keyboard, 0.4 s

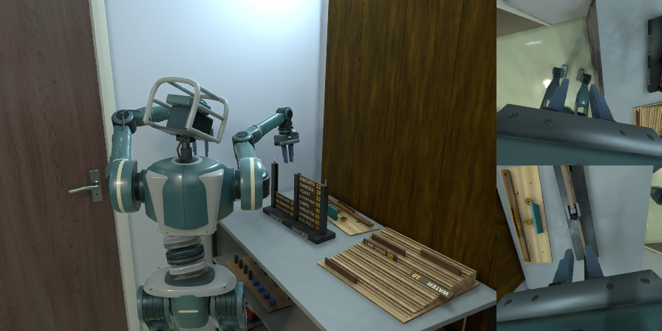R 176 621 1912, 10 98 -14, -84 0 -55, 21. L -206 549 1771, 0 100 0, 100 0 2, 36. Base. Camera 918, 0 32 95, 100 1 0

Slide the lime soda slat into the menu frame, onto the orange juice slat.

R> d68 r11 s92
